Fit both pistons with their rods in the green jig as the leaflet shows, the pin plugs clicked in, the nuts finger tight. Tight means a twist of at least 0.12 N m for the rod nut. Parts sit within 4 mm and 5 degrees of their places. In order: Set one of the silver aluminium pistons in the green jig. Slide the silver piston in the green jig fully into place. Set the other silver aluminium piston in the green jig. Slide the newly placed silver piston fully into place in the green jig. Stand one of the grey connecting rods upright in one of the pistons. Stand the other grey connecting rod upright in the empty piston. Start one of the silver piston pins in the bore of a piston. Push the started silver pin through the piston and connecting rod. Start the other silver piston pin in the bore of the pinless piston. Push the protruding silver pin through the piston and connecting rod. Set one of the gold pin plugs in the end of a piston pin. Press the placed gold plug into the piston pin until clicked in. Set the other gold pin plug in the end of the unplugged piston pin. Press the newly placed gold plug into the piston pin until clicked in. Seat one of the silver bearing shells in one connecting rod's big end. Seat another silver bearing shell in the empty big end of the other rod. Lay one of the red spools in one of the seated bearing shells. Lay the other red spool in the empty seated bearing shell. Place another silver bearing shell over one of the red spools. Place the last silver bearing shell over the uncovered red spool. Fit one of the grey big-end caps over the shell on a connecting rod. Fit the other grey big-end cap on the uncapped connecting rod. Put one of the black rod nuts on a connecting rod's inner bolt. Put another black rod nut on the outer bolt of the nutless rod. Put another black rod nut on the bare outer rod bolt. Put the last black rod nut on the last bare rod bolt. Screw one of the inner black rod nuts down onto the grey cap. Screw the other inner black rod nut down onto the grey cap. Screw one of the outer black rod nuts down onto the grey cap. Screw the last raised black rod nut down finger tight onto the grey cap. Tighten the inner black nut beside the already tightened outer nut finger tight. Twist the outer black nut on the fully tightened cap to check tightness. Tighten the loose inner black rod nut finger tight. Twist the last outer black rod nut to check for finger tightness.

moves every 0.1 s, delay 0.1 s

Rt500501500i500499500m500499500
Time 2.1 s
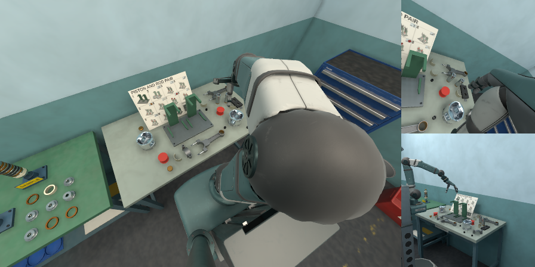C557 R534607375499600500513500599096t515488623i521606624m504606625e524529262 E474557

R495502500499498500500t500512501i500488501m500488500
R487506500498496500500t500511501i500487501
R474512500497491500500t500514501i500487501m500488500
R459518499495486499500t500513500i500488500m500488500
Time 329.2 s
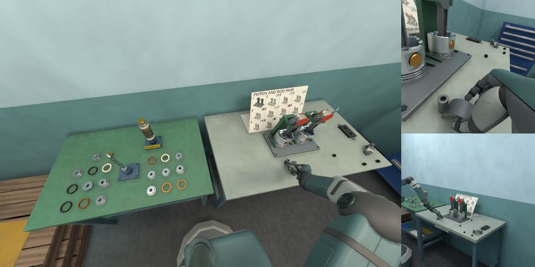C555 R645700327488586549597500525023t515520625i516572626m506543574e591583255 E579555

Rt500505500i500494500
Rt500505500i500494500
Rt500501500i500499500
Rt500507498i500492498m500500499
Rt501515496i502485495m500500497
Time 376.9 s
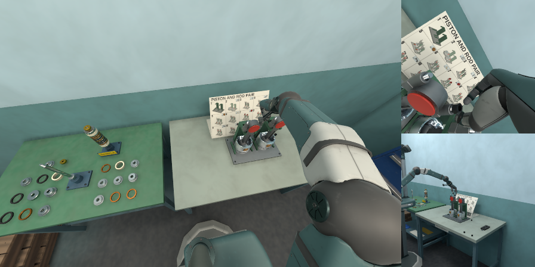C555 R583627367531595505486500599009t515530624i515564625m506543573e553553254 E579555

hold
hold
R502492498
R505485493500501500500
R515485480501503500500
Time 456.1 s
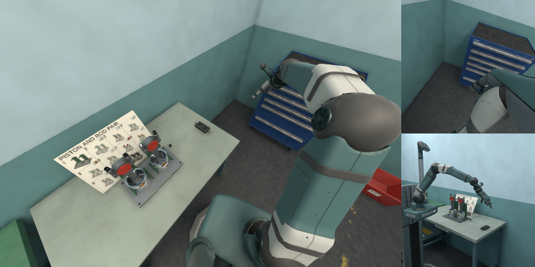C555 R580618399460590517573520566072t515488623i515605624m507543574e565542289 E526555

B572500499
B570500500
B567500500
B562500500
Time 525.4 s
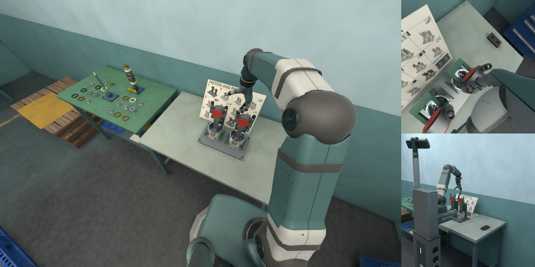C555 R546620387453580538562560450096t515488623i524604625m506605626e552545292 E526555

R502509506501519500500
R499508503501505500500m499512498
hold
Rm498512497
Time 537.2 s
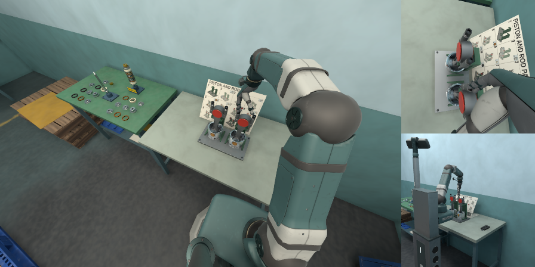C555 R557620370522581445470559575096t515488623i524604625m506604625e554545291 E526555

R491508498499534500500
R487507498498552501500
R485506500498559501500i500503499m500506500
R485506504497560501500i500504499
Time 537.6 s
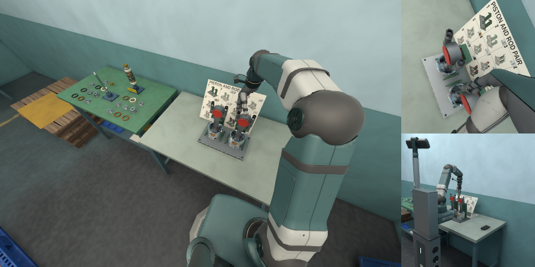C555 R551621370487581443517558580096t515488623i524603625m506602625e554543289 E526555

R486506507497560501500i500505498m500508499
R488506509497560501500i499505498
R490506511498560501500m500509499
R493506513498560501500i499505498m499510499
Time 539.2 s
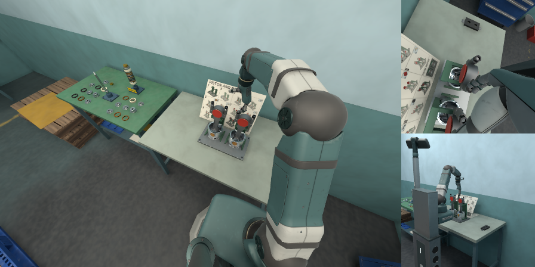C555 R547620389464580548548560436096t515488623i524606624m507605626e551546293 E526555

Rm499514498
Rm499515498
hold
hold
Rm498515497
hold
Rm498516497
Rm498516496
hold
hold
Rm498516496
hold
Rm499517496
hold
hold
hold
hold
hold
hold
Rm498518496
hold
hold
hold
hold
Rm499518496
hold
hold
R500508501
hold
Rm499519496
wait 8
Rm500519495
hold
hold
hold
R506508503501524500500
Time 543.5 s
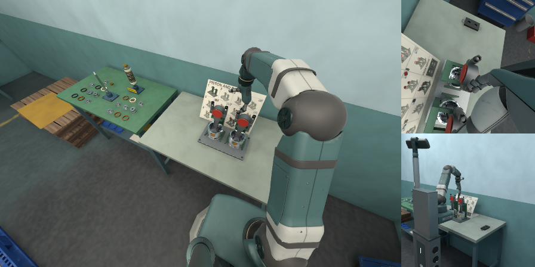C555 R547620389464580548548560436096t515488623i524606624m506606625e551546293 E526555

R511508506501544500500
R510508505501537500500
hold
R501509502
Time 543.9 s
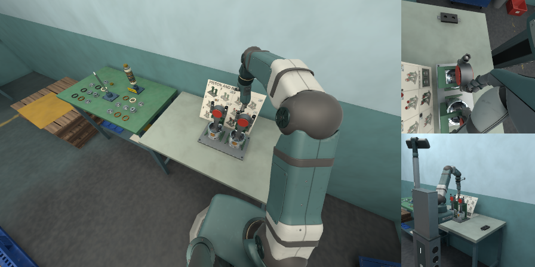C555 R551620390487581558518559421096t515488623i524606624m506608625e551547294 E526555

hold
Rm500516496
hold
Rm500516497
Rm500515497
hold
hold
Rm500515497
Rm500514497
hold
hold
hold
Rm500513497
hold
Rm500513498
hold
Rm500513498
hold
Rm500512498
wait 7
Rm500511498
hold
hold
hold
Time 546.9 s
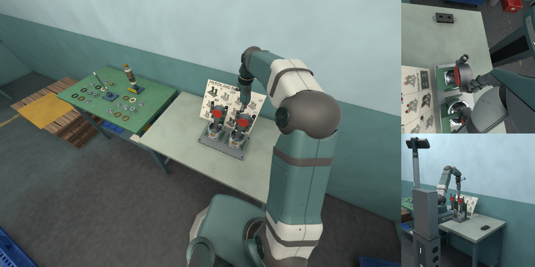C555 R551620390487581557518559421096t515488623i524606624m506607625e551548295 E526555

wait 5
Rm499511498
hold
Rm499510498
hold
hold
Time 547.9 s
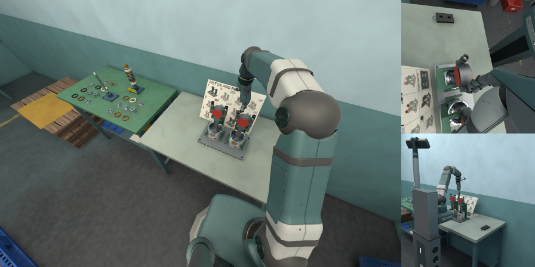C555 R551620390487581557518559421096t515488623i524606624m506607625e551548295 E526555

Rm500510498
hold
hold
Rm500510499
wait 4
R500499503m500510500
R500491503502499500500
R500484500502489500500
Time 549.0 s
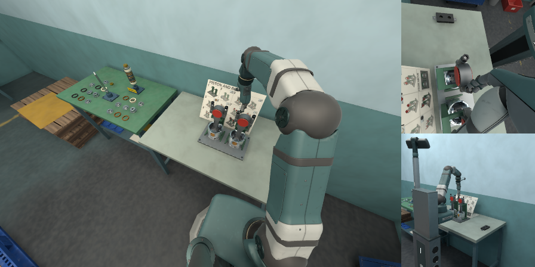C555 R551619390487581557518559421096t515488623i524606624m506611625e551547294 E526555

R501480497501476500500m500500499
R501481496500463500500m500492500
R500487497499455501500m500491501
R499491498499450501500
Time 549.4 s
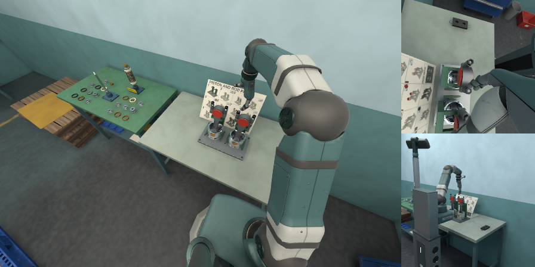C555 R551612389466580548546559434096t515488623i524606624m506611625e553546292 E526555

R499491499499449501500
R499492499499449501500
R498494501499449501500
R496495502500449502500
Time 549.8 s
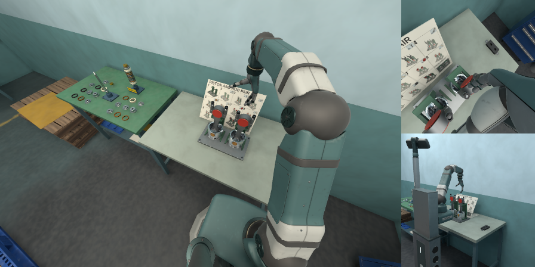C555 R549609387442580512577560479096t515488623i524606624m506607626e554548295 E526555

R495496502500449502500
R495495502500449502500
R495496502500449502500
R494497502500449502500
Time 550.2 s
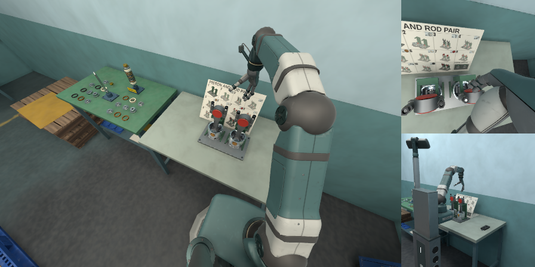C555 R547607386446579470571561534096t515488623i524606624m506607626e554553301 E526555

R493498501500449502500
R492498502500449502500
R492499502499448502500
R492499502499449502500
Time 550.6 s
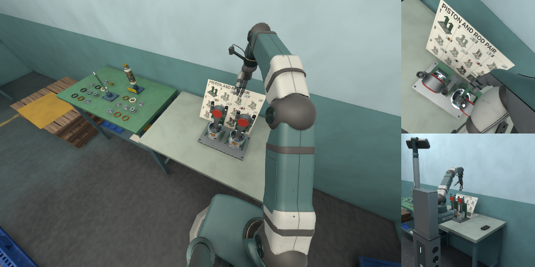C555 R546605386478578441529563572096t515488623i524606624m506607626e552561307 E526555

R492500501500449502500
R492500501500449502500
R493500500500449502500
R493502501499449502500
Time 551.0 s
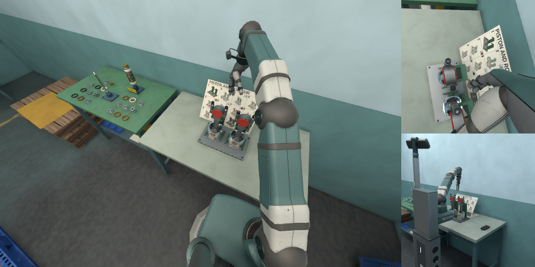C555 R544605387521578441472563573096t515488623i524606624m506607626e548567312 E526555

R493502501499449502500
R493502501500449502500
R494502501500449502500
R495503500500449502500
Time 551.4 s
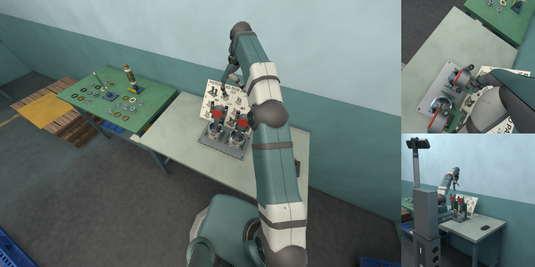C555 R542606388553578468430562535096t515488623i524606624m506607626e545566311 E526555

R496503501500449502500
R497504502500449502500
R497504503500449502500
R498505504500449502500
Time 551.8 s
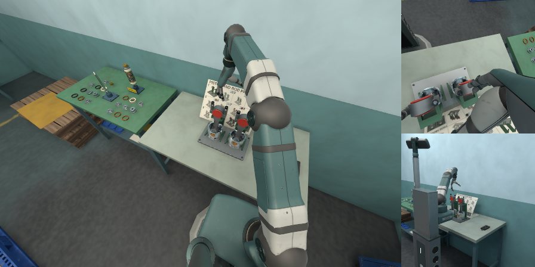C555 R541608391559580511423560479096t515488623i524606624m506607626e543561306 E526555

R499507505500449502500
R500508507501449502500
R500509508502450502500
R500509509502455501500
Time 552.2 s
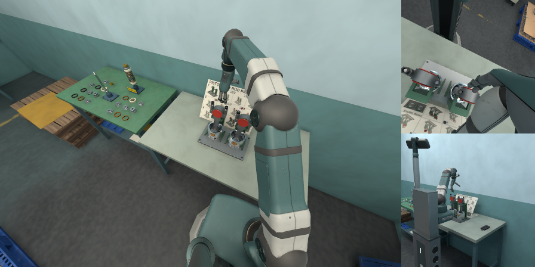C555 R539611395535581547454559433096t515488623i524606624m506607626e544556303 E526555

R500509508502462501500
R500507507501472500500
R500504505501481500500
R500502502501490500500
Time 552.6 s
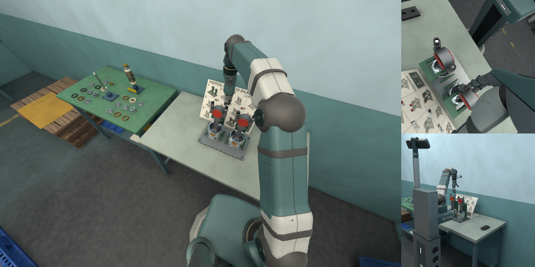C555 R538614398510580559487560421096t515488623i524606624m506607626e545555302 E526555

hold
hold
hold
hold
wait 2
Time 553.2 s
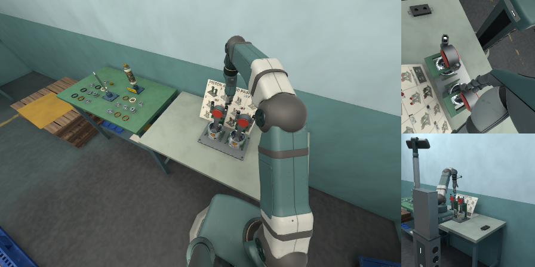C555 R538614398504580560494561421096t515488623i524606624m506607626e545555302 E526555

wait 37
R500504501
R500509501
R500511501
R501510500
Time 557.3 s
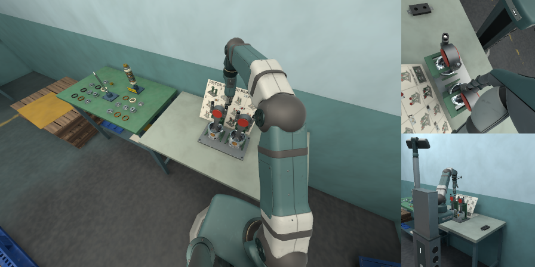C555 R538617399504580560494560421096t515488623i524606624m506607626e545555302 E526555

R501509500
R501508499500504500500
R506508499500524500500
R512507498500546500500
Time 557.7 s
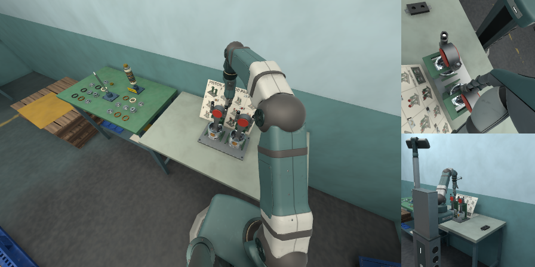C555 R539619398512580559484560422096t515488623i524605624m506603626e545556303 E526555

R515506495500558500500i500501500m501505500
R515506492501561500500m501506499
R512506489501562500500i500502499
R510506487501562500500m501507499
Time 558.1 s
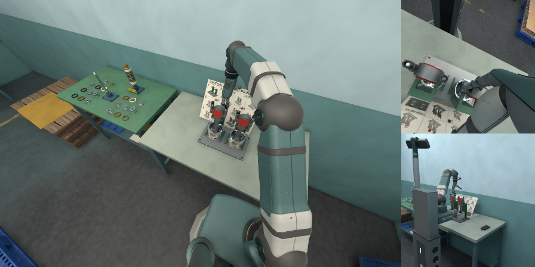C555 R546619393551580531432560458096t515488623i524604625m506603625e546557304 E526555

R506506485500562500500
R503506484500563500500i501504499m501508500
R499505484500562500500m501509500
R496505485500562500500i500506498m501510500
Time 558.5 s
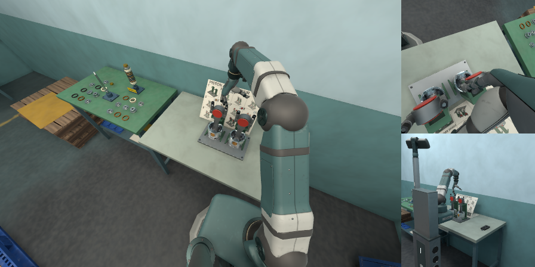C555 R547619385557580482424560525096t515488623i524603625m507603625e547555303 E526555

R493506487499561500500i500505498
R490506488498561500500i500504498m500510499
R487506491498561500500m499510499
R485506494498560500500i500503499
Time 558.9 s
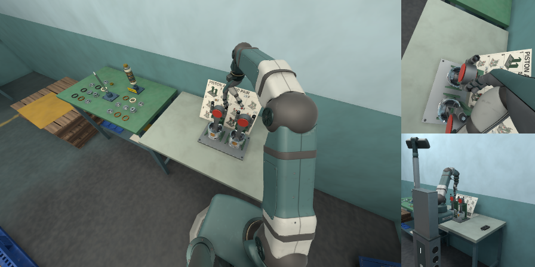C555 R541619379524581446469559574096t515488623i524606624m507604626e548552299 E526555

R485506498498560500500m499511498
R484507500498560500500i499500500m499511498
R485507503498559500500i500497501
R486506506497559500500
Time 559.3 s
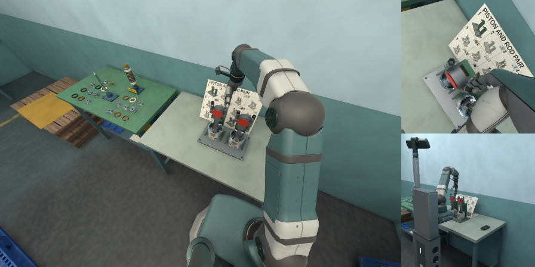C555 R533619380475581447533558574096t515488623i524607623m506605625e548549297 E526555

R487507510497559500500m499511499
R489507512498559500500
R492507513498558500500
R494507515498559500500m500511498
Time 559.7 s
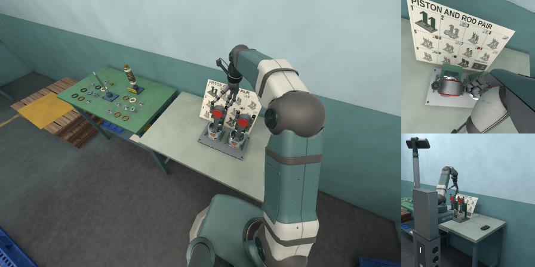C555 R528619386443580482576560526096t515488623i524606624m506606625e546549297 E526555

R497508516498559500500m500511498
R501508517499559500500
R504508516499560500500
R507508515500560500500m501511499
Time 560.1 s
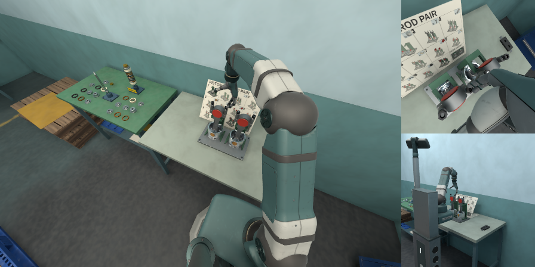C555 R529619394447580529570560462096t515488623i524606624m506606625e545552299 E526555

R510508514500560500500
R511508512501557500500
R507508508501537500500
R503508505502516500500
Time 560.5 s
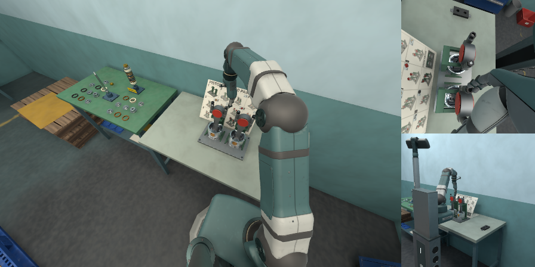C555 R534619398480581555527559424096t515488623i524606624m506607625e545555302 E526555

R500508504
hold
hold
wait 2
Rm500509498
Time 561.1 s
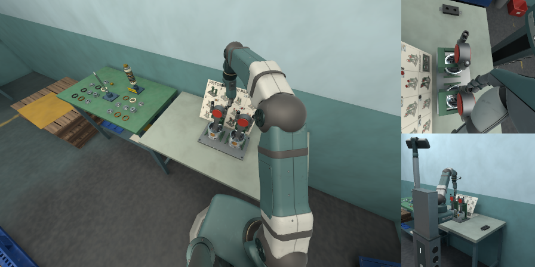C555 R534619398481581556525559423096t515488623i524606624m506607625e545555302 E526555

hold
hold
Rm500509499
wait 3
Rm500508500
hold
hold
Rm501508500
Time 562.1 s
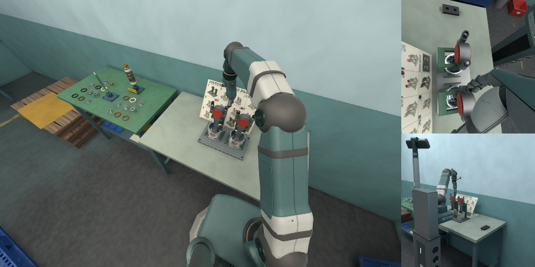C555 R534619398481581556525559423096t515488623i524606624m506607625e545555302 E526555

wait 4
Rm500509499
hold
hold
Rm500509498
hold
hold
hold
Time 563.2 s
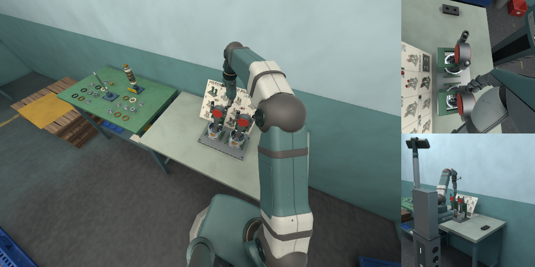C555 R534619398482581556525559423096t515488623i524606624m506607625e545555302 E526555

Rm501508499
hold
hold
hold
hold
hold
hold
hold
hold
Rm500508500
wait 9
Rm501508499
hold
R499504503
R499498502
R496495500502487500500
R491496495502464501500m500506498
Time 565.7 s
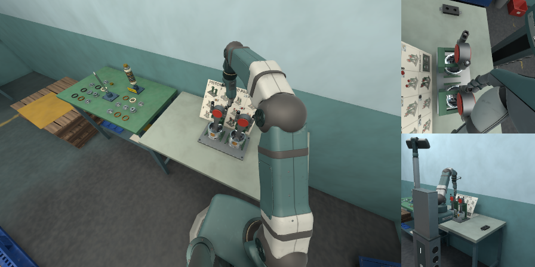C555 R534618398481581556526559424096t515488623i524606624m507610625e545554301 E526555

R488498491501447501500m500502499
R489499488501442500500m499495500
R491500487501441500500m499493501
R494500485500441500500
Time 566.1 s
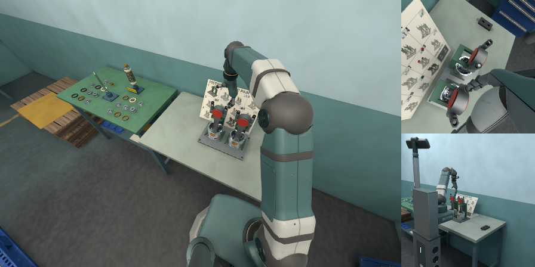C555 R528618393448580530569560460096t515488623i524606624m507611624e545550297 E526555

R497500484500441500500m500497501
R501500484500442500500
R504500484500442500500
R507500485500442500500
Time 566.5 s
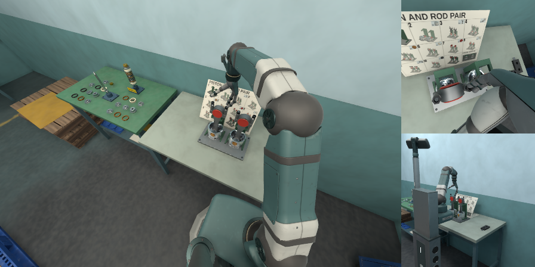C555 R527618385443580482576560524096t515488623i524606624m506607625e547549296 E526555

R510500487500442500500
R512500489500442500500
R514500492500442500500
R516500495500441500500
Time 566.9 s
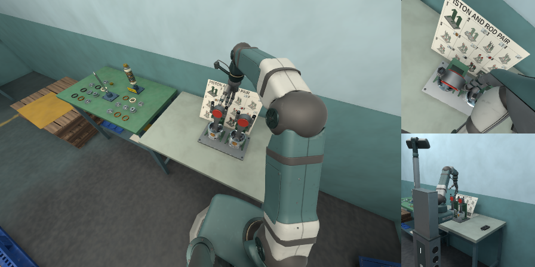C555 R532618378474580446535560572096t515488623i524606624m506607626e548549296 E526555

R517500498500441500500
R517500501500441500500
R515500505500441500500
R514500508500440500500
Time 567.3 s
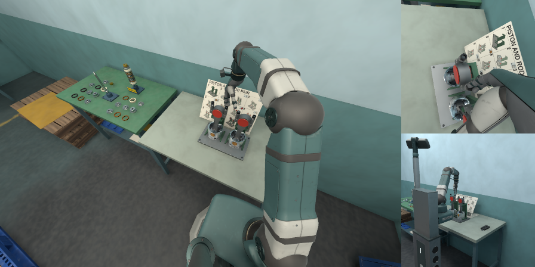C555 R541618378522580445470560575096t515488623i524606624m506607626e548552299 E526555

R512500511500440500500
R510500514500440500500
R507501515500439500500
R504500516500439500500
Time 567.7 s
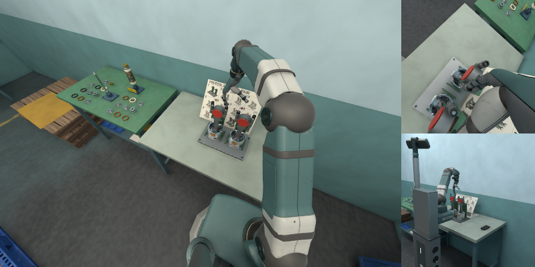C555 R547618384557580480425560527096t515488623i524606624m506607626e547555302 E526555

R500500516500439500500
R496500516500439500500
R493500516500438500500
R490500514500438500500
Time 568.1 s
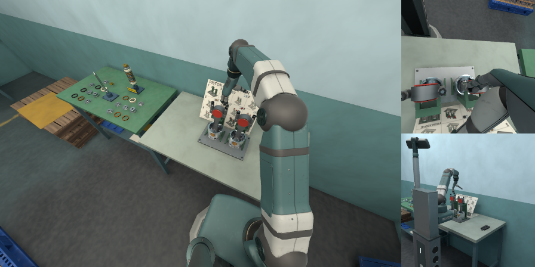C555 R546618393552580530431560461096t515488623i524606624m506607626e546556303 E526555

R487501511500439500500
R485503507500439500500
R487506505500452500500
R493508502500474500500
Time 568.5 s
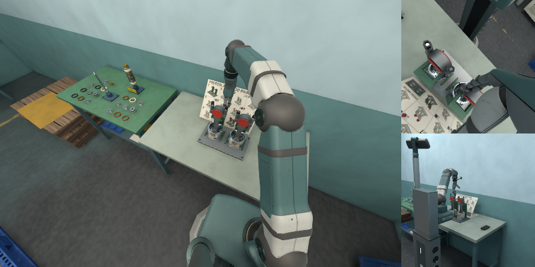C555 R539619398512580559484560422096t515488623i524606624m506607626e545555302 E526555

R502508500500505500500
R510507498500535500500
R514506496500555500500m500504500
R515505494501562500500m500506500
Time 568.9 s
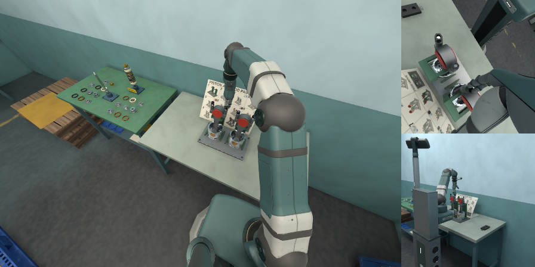C555 R541620397522580556471560425096t515488623i524606624m506602626e545556303 E526555

R514505491501563500500m501507499
R512505488501563500500m501508499
R508505486500563500500m501509499
R505505484500563500500m501509500
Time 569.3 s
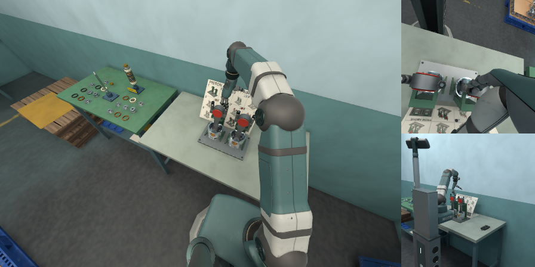C555 R547620391557580520424560474096t515488623i524606624m506603625e547556304 E526555

R501505483500562500500m501509500
R498505484500562500500m501510500
R494506485499562500500
R491506487498562500500m501510499
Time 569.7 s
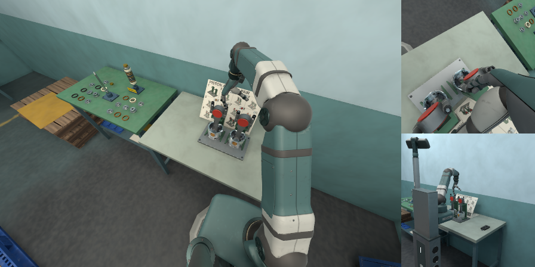C555 R546620383552580471431559541096t515488623i524606624m507605625e548554301 E526555

R489506490498561500500m500510499
R487506492498561500500
R485506495498561500500
R484507498498561500500m499510498
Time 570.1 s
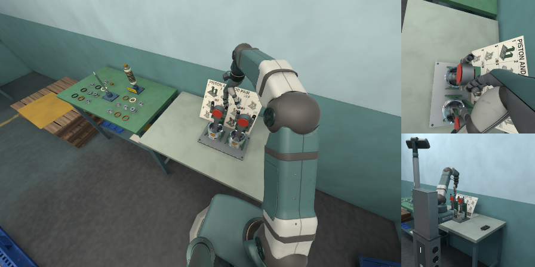C555 R539619378512581443484559579096t515488623i524606624m507605626e548551298 E526555

R485507502498560500500m499510498
R485506505497560500500m499511498
R487507508497559500500
R489507511497560500500
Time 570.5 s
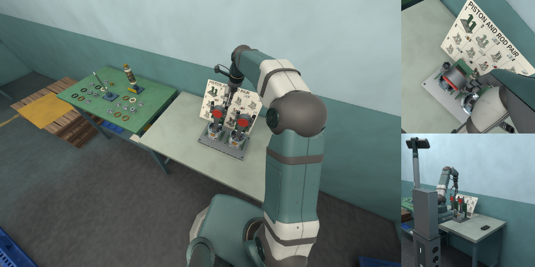C555 R531619381465581453547559566096t515488623i524606624m507607625e547549296 E526555

R491507513498560500500
R493507514498560500500
R496507515498560500500m499510499
R499508516498560500500
